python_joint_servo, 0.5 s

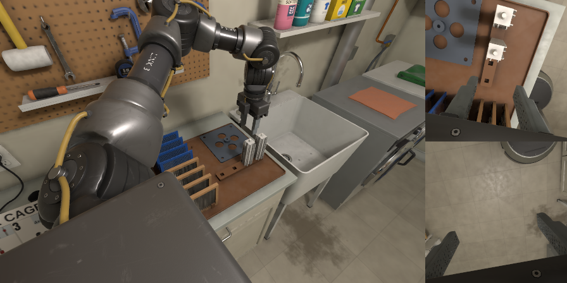R joints 148 62 -127 140 -82 28 161, 342 -389 1238, 0 0 -100, 0 100 0, 110. L joints 116 48 -128 89 -72 18 -57, 540 450 1125, -1 0 -100, -7 -100 1, 51. Torso joints 885. Base. Head 54 43. Camera 99 68 1585, 43 59 -69, 81 -59 0
right.servo_j([2.580, 1.080, -2.215, 2.436, -1.429, 0.489, 2.814])
right.gripper.move(0.110)
left.servo_j([2.017, 0.841, -2.241, 1.547, -1.253, 0.307, -0.988])
left.gripper.move(0.051)
torso.move(0.885)
base.move(0.000, 0.000, 0.000)
head.move(0.944, 0.754)

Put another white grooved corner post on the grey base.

right.servo_j([2.579, 1.078, -2.214, 2.437, -1.428, 0.489, 2.816])
left.servo_j([1.955, 0.861, -2.272, 1.434, -1.206, 0.298, -1.081])
head.move(0.942, 0.755)
